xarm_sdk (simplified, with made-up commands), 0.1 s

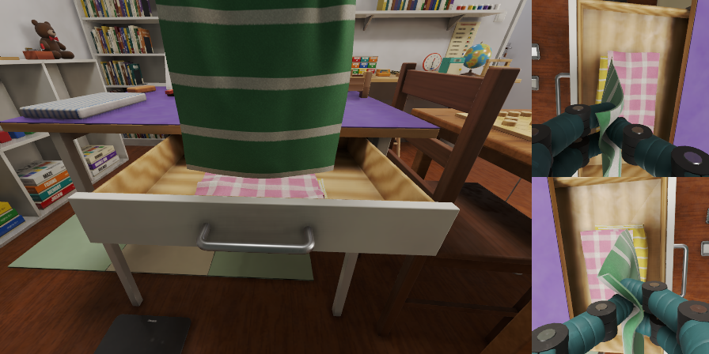R 496 -52 1030, 15 0 -99, -99 0 -15, 0, tips 0 1 144, 12 7 148, -12 9 143. L 490 124 1027, 14 1 -99, 99 1 14, 0, tips 0 -2 143, 12 -10 145, -12 -11 145. Base. Head 3 29. Camera 184 5 917, 88 4 -48, 5 -100 0
right.set_servo_cartesian([496.1, -52.5, 1029.6, -171.5, 0.0, -90.0])
right.set_gripper_position(0)
right.move_thumb(0.0, 0.7, 143.8)
right.move_index(11.5, 6.7, 147.9)
right.move_middle(-11.5, 9.0, 143.5)
left.set_servo_cartesian([490.4, 124.0, 1027.0, 171.7, -0.4, 90.7])
left.set_gripper_position(0)
left.move_thumb(0.0, -2.1, 143.1)
left.move_index(11.5, -10.4, 145.4)
left.move_middle(-11.5, -11.4, 145.4)
base.move(0.0, 0.0, 0.0)
head.move(2.9, 28.7)

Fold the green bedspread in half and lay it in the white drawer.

right.set_servo_cartesian([494.0, -52.6, 1020.9, -171.9, -0.1, -90.0])
right.move_thumb(0.0, 23.1, 128.9)
right.move_index(11.5, -18.9, 134.0)
right.move_middle(-11.5, -2.2, 138.7)
left.set_servo_cartesian([488.4, 124.0, 1019.1, 172.2, -0.4, 90.7])
left.move_thumb(0.0, -22.7, 129.2)
left.move_index(11.5, 7.0, 137.6)
left.move_middle(-11.5, 6.3, 137.5)
base.move(0.0, -0.1, 0.0)
head.move(2.9, 28.5)
